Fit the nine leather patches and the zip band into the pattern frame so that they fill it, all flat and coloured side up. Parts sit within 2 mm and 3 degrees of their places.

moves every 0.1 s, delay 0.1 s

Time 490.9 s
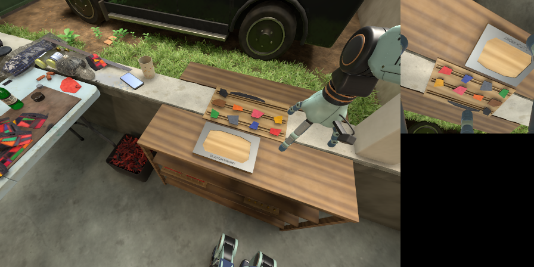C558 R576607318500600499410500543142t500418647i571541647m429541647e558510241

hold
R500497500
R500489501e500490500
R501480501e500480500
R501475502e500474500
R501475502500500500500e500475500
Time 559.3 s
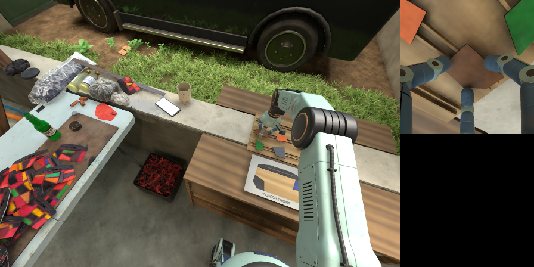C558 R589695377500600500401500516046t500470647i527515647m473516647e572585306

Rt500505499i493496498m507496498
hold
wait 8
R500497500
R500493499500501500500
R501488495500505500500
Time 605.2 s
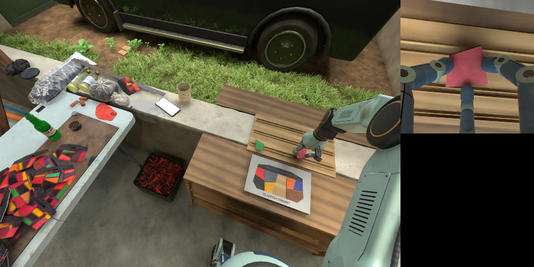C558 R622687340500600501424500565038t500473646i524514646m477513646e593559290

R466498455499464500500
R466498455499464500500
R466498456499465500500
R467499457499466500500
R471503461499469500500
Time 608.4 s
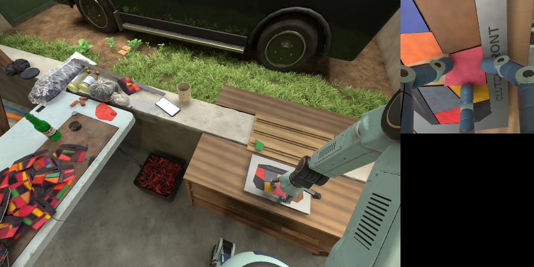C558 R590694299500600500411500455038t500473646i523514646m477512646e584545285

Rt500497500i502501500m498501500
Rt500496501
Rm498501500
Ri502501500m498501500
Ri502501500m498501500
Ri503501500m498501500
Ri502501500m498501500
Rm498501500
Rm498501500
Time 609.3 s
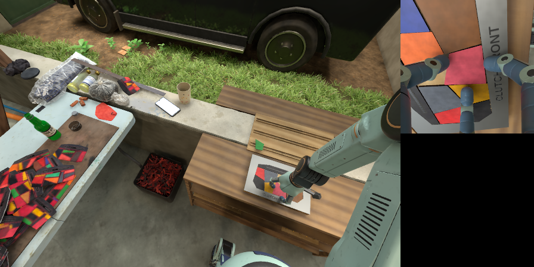C558 R590694299500600500411500455048t500467646i527516646m472516646e584545286

Rt500496500i505503500m495503500
R500497500
R500493501500501500500m497502500
R499488507500504500500
R498485514500508500500
R496486523500514500500
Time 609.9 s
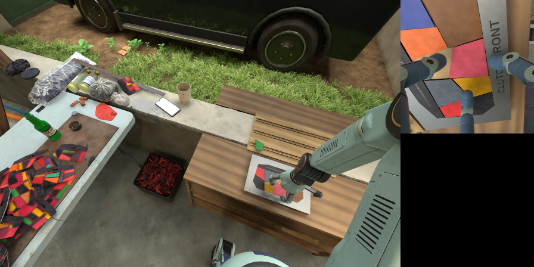C558 R590690301500600500409500459058t500463646i532518646m468518646e582543284

R494488533500521500500
R491493543500527500500
R490498549500531501500
R490499554500534501500
R490499554500535501500
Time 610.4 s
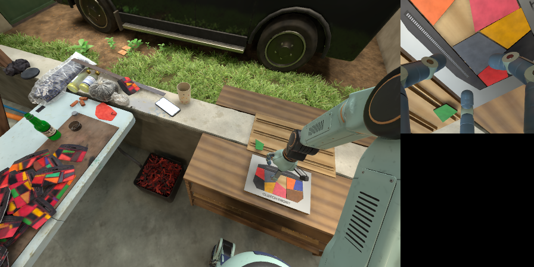C558 R586685323500600500400500505058t500463646i532519646m468518646e576543287

R489499554501534500500
R490501552501533500500
R491505546501530500500
R493509538501525501500
R495513529501519501500
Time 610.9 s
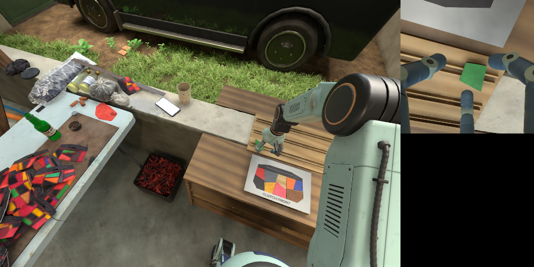C558 R581687350500600500421500562058t500463646i532519646m468518646e570554296

R497514519501512500500
R498512510501506500500
R499509504501502500500
R500505500
hold
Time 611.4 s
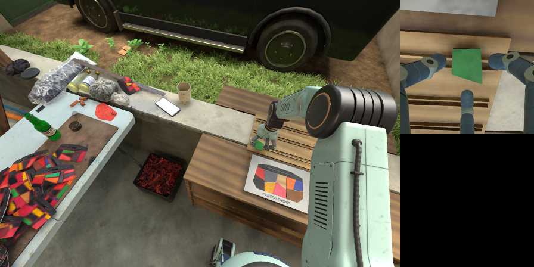C558 R579693357500600500432500574058t500463646i532519646m468518646e569564301

R501500500500500500500
hold
R500500500
R500501500t500505500i496497500m505497500
R500505500t500511500i491494500m510494500
R500509500t500511500i490494500m510494500
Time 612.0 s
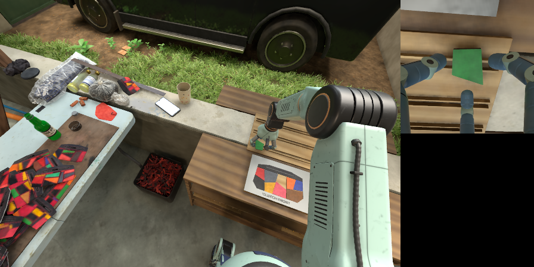C558 R580693357500600500432500574056t500464646i531518646m469518646e569565301

Rt500507500i493496500m503499500
R499502499t500503499i496498499m505497498
Rt500504499i495497499m506497498
Ri496498498
hold
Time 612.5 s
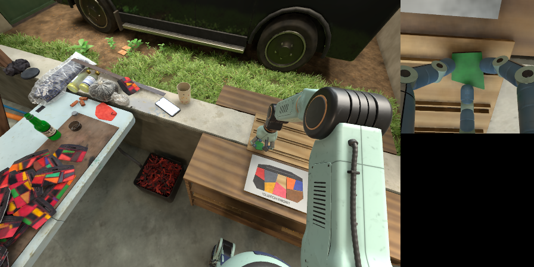C558 R579695357500600500432500574034t500475646i522513646m479512646e569566302

hold
Rt500501499i498499499m502499499
hold
hold
hold
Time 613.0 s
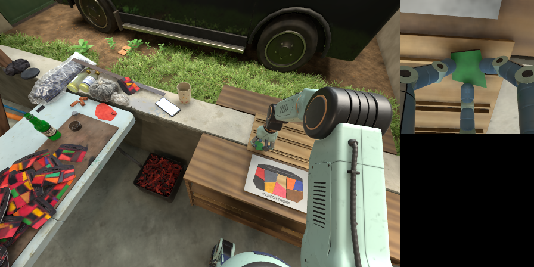C558 R579695357500600500432500574033t500476646i522513646m480512646e569566302

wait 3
R500497500
R501493500500501500500
R501488498500505500500
R502485494500511500500
R503485490500519500500
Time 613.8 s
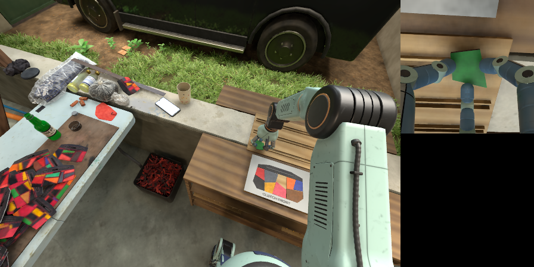C558 R580693357500600500435500576032t500476645i522513646m480511645e569564301

R505488487500526500500
R506492483500534501500
R507496481500540501500t500502500
R507498479499542500500i497498499m503498499
R507498479499544500500t500503499i496498499
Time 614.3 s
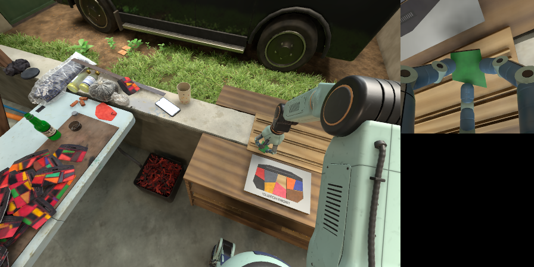C558 R582687349500600501484499599032t500476646i522513646m480511645e571555297

R507499479500544501500t500503499
R508499479500544501500
R508498478500544500500
R507498478500544500500
R507499478499543500500
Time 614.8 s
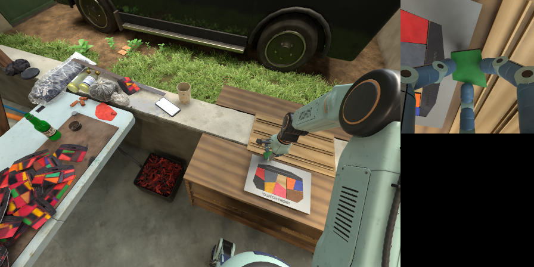C558 R586686338500600500557500582032t500476646i522513646m481511645e574549292

R508499479499544500500
R507499478500544500500
R507498478500544500500
R507498478500544500500
R507499479500544500500
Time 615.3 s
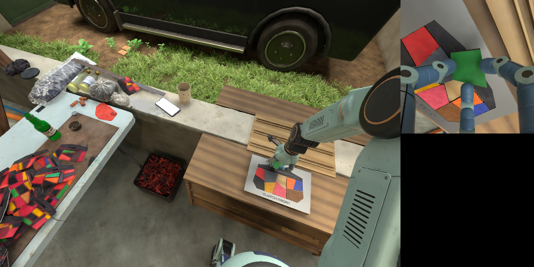C558 R590685325500600500600500505032t500476646i522513646m481511645e577545288

R508499479500544500500
R508499479500542500500
R506503482500537500500
R505508485500531500500
R504513488500524500500
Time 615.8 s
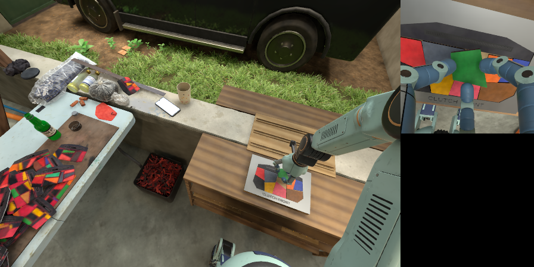C558 R594685314500600500573500432032t500476646i522513646m481511645e581542284

R503515492500516500500
R501513496500508500500
R500509499500503500500t500501500i498498499m501499500
hold
hold
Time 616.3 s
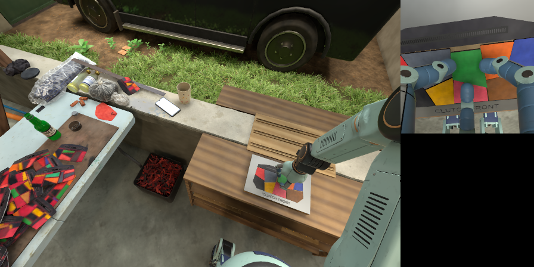C558 R595692310500600500552500414032t500476646i522513646m481511645e584546286

hold
R500500500
hold
R500501501
hold
R500501501
R500502501
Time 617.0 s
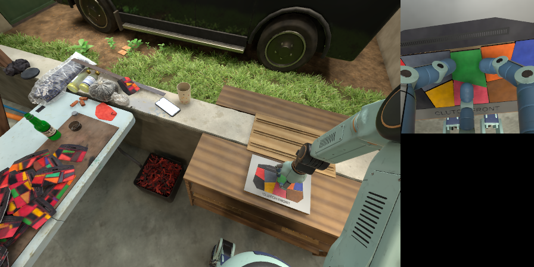C558 R595693310500600500552500415032t500476646i522513646m480511646e584547287

R500503501
R500502500
R500502500
hold
R500501499
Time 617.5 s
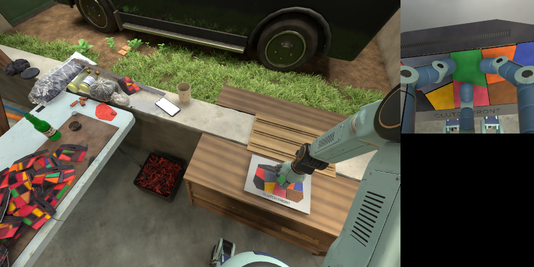C558 R595693310500600500552500415032t500476646i522513646m480511646e584548287

hold
R500500499
hold
hold
Rt500498499i501501499m499501499
hold
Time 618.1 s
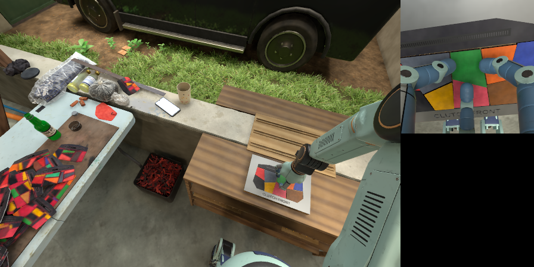C558 R595694310500600500552500415032t500476646i522513646m480511646e584548287

hold
Rt500496501i503501501m497502501
Rt500495501i504502501
Rt500495501m499501501
Ri503502501m499501501
Ri502502501
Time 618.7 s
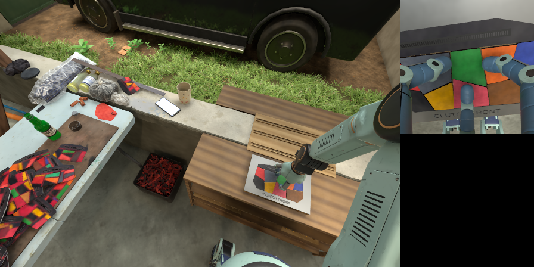C558 R595694310500600500552500415042t500469646i526515646m478513646e584548287

Ri502501501
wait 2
R500497500
R500493500i499500500
R500488500t500491500i507504500m489506500
R500482501t500479500i518510500m478512500
R501476503t500468500i528516500m470518500
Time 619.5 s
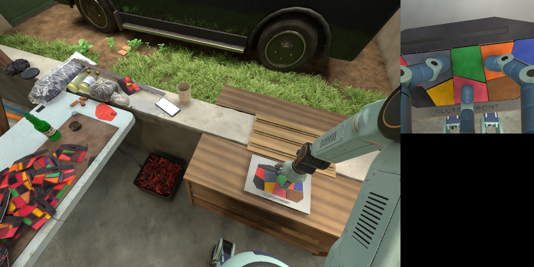C558 R595691310500600500552500415047t500467646i528516647m476514646e583545286

R502472504t500463500i533519500m466520500
R503469507t500469500i526515500m474515501
R504468511t500482500i518511499m481511500
R505468516m490506499
R507468519t500497499i504502499
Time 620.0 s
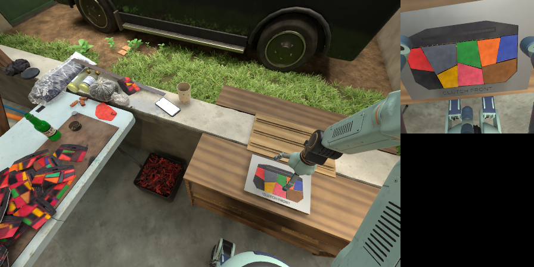C558 R596675313500600500552500415140t500420647i567539647m434538648e580535278

R508471520
R508475521t500499500
R507480520
R506484517t500501500
R504490512
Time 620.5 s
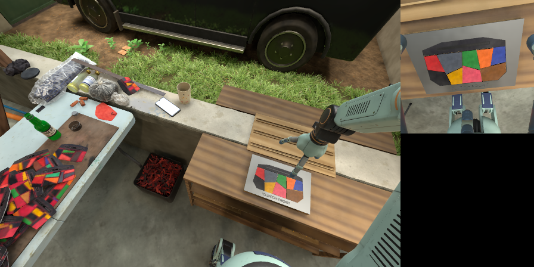C558 R600660324500600500552500415142t500417647i571541647m429541647e577530274

R503494507
R502497503
hold
hold
hold
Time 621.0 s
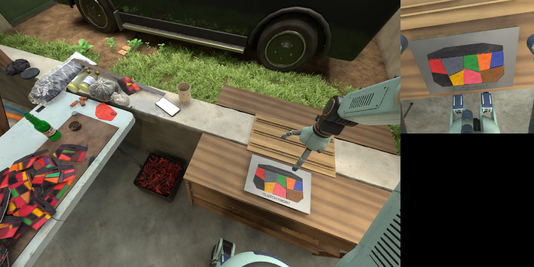C558 R602657328500600500552500415142t500418646i571541647m429541647e577530274

hold
hold
hold
hold
hold
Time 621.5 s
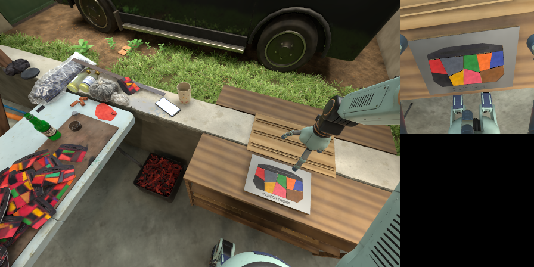C558 R602657328500600500552500415142t500418646i571541647m429541647e577530274

hold
hold
hold
hold
hold
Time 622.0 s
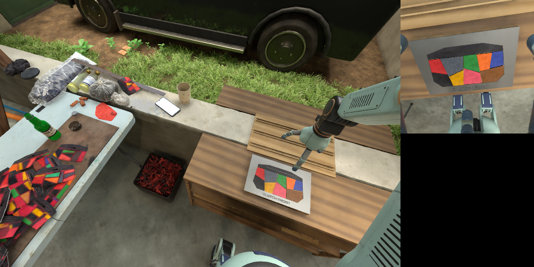C558 R602657328500600500552500415142t500418646i571541647m429541647e577530274

done
